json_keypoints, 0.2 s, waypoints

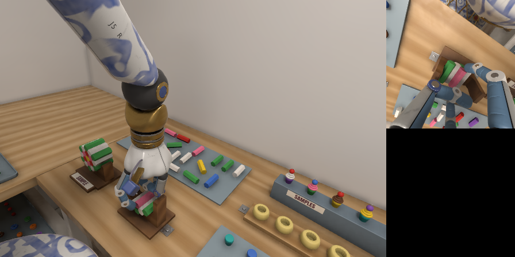R 357 -15 881, 0 -1 -100, 17 99 -1, 54, tips 0 28 102, 34 20 147, -34 19 147. Base. Camera 81 -240 1252, 79 39 -48, 47 -88 7
{"arm": {"points": [356.6, -13.9, 1001.1, 350.4, -51.4, 881.3, 362.8, 22.0, 880.8], "thumb": [0.0, 28.1, 102.1], "index": [33.5, 19.6, 146.9], "middle": [-33.8, 19.0, 146.9]}, "base": [0.0, 0.0, 0.000]}

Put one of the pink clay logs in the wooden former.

{"arm": {"points": [356.8, -14.1, 1001.6, 350.2, -53.9, 881.9, 363.5, 24.1, 881.4], "thumb": [0.0, 28.0, 103.1], "index": [36.1, 21.8, 146.9], "middle": [-36.4, 21.2, 146.9]}, "base": [-0.4, -0.5, 0.000]}
